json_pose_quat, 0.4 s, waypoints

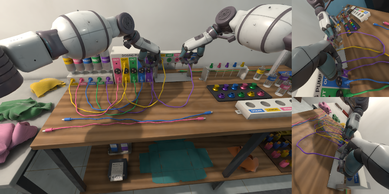R 932 -290 937, 17 7 -98, 11 99 9, 0, tips 24 47 134, 27 68 135, 9 54 88. L 930 -86 927, 18 -5 -98, -17 98 -9, 0, tips 24 -48 134, 28 -66 135, 9 -54 88. Base. Head -5 38. Camera 262 -7 1248, 78 -6 -62, -8 -100 0
{"right": {"position": [0.932, -0.290, 0.937], "rotation": [0.083, 0.056, 0.994, 0.038], "gripper": 0.000, "thumb": [0.024, 0.047, 0.134], "index": [0.027, 0.068, 0.135], "middle": [0.009, 0.054, 0.088]}, "left": {"position": [0.930, -0.086, 0.927], "rotation": [0.089, -0.091, 0.991, -0.035], "gripper": 0.000, "thumb": [0.024, -0.048, 0.134], "index": [0.028, -0.066, 0.135], "middle": [0.009, -0.054, 0.088]}, "base": [0.000, 0.000, 0.000], "head": [-0.080, 0.666]}

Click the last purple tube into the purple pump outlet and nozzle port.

{"right": {"position": [0.936, -0.289, 0.937], "rotation": [0.084, 0.056, 0.994, 0.038], "thumb": [0.024, 0.052, 0.131], "index": [0.028, 0.065, 0.133]}, "left": {"position": [0.933, -0.085, 0.926], "gripper": 0.001, "thumb": [0.024, -0.052, 0.132], "index": [0.028, -0.063, 0.133]}, "head": [-0.079, 0.666]}
